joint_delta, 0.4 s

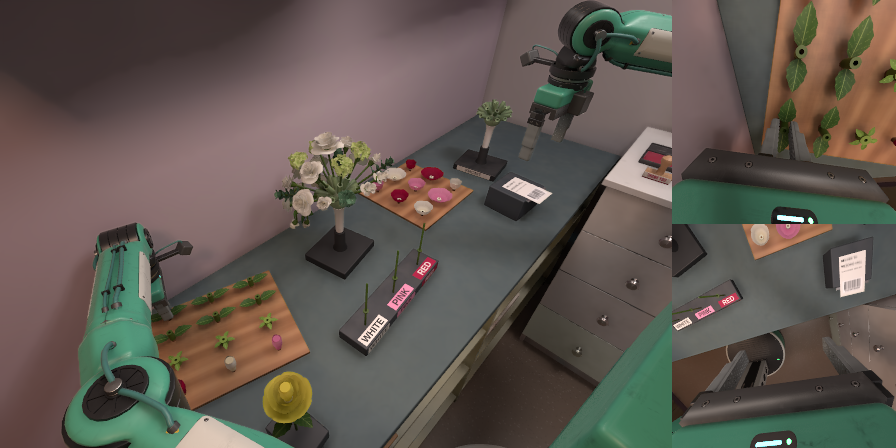R joints 147 66 -123 115 -62 100 -135, 450 -363 336, 0 0 -100, 0 -100 0, 110. L joints 86 31 -96 42 95 -81 -88, 790 392 39, 1 -1 -100, -99 15 -1, 15. Torso joints 508. Base. Camera 177 345 687, 62 -43 -65, -59 -80 -3

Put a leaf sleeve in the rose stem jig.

L505502501505499495503494 B500500500
